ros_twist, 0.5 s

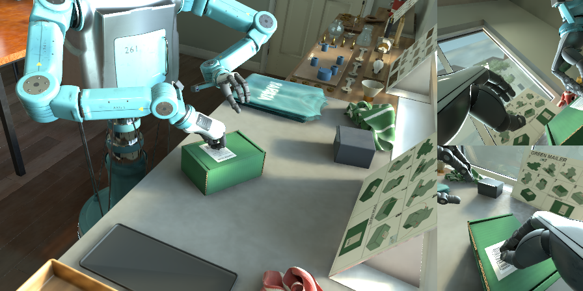R 519 -41 102, -23 44 -87, 88 47 1, 0, tips 14 39 124, 21 48 125, 4 49 124. L 493 89 173, 83 -25 -50, -46 20 -86, 40, tips 15 -19 125, 21 -74 125, 4 -74 126. Base. Camera 1117 -706 688, -55 63 -55, 72 69 8

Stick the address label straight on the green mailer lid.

right_twist: {linear: {x: -0.017, y: 0.003, z: 0.000}, angular: {x: 0.00, y: 0.00, z: 0.00}}
right_gripper: {position: 0.000}
right_thumb: {thumb_x: 0.000, thumb_y: 0.000, thumb_z: 0.000}
right_index: {index_x: 0.000, index_y: 0.000, index_z: 0.000}
right_middle: {middle_x: 0.000, middle_y: 0.000, middle_z: 0.000}
left_twist: {linear: {x: 0.000, y: 0.000, z: 0.000}, angular: {x: 0.00, y: 0.00, z: 0.00}}
left_gripper: {position: 0.040}
left_thumb: {thumb_x: 0.000, thumb_y: 0.000, thumb_z: 0.000}
left_index: {index_x: 0.000, index_y: 0.000, index_z: 0.000}
left_middle: {middle_x: 0.000, middle_y: 0.000, middle_z: 0.000}
cmd_vel: {linear: {x: 0.000, y: 0.000}, angular: {z: 0.000}}
